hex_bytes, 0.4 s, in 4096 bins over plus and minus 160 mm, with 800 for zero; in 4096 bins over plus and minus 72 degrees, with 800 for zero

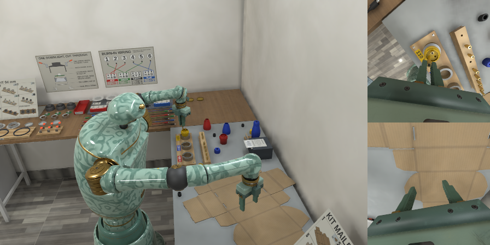R 214 935 928, 0 100 0, 81 0 58, 66. L -68 926 1613, 0 100 0, 76 0 -65, 11. Base. Camera 1045, -3 49 87, 100 6 0

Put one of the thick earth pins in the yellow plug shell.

8008008008008008006608037FE955800800800FFF800800800
